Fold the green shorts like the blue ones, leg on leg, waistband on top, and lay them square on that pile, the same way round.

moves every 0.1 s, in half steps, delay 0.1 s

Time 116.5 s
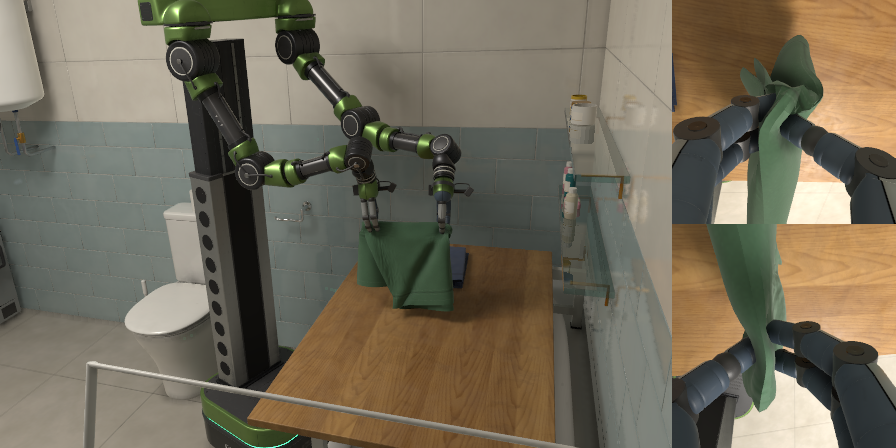C521 R521655655509597479476482405003t500476643i512497645m488497645e433613683 L571656646497599486477486404000t500505641i512493647m488489644e516591732

R513514541 L514514538
R514516543502502496500 L513514541496502498500
R513516544502500496500 L513516544
R514516546502500496500 L513516544496502498500
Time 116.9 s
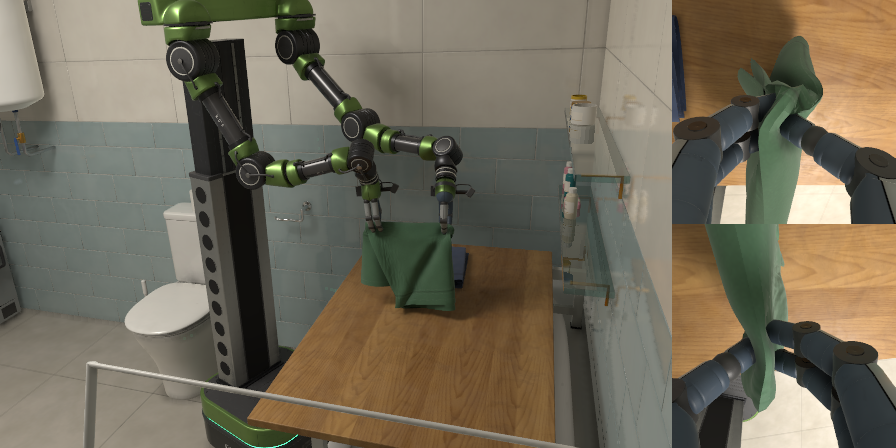C521 R524658662510597480475483405003t500476643i512497645m488497645e433614685 L574658652497599485476485404000t500505641i512493647m488489644e516594736

R512518547504500495500 L511516545
R512518547 L512518547496500498500
R510520548504502495500 L510518548495500499500
R511520549 L511520549495500499500
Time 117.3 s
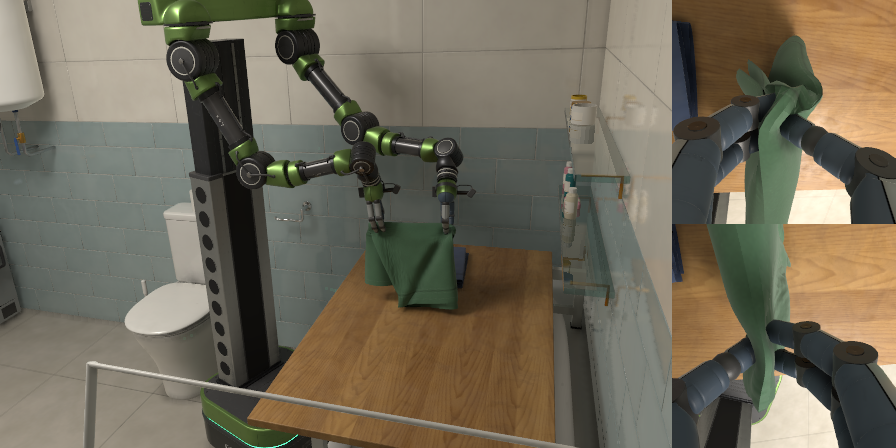C521 R527661670512598482474485405003t500476643i512497645m488497645e433614687 L576662660498599483475483405000t500505641i512493647m488489644e515598741

R512522551502500496500 L512520551495502499500
R512522551501500495500 L512520551495502499500
R512520551503500493500 L512518551495500499500
R512516551 L512518551495500499500
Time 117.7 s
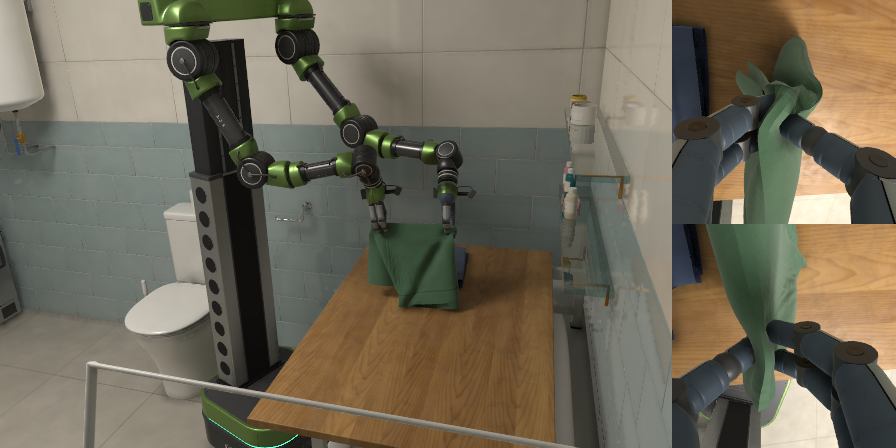C521 R529665677514597482474487404003t500476643i512497645m488497645e432615690 L578665667498598480474481405000t500505641i512493647m488489644e514601746

R511514552504500495500 L513514553495500499500
R512510554504500495500 L513510553495502499500
R512506554 L512506554495500499500
R512504554502500496500 L513502553492500498500
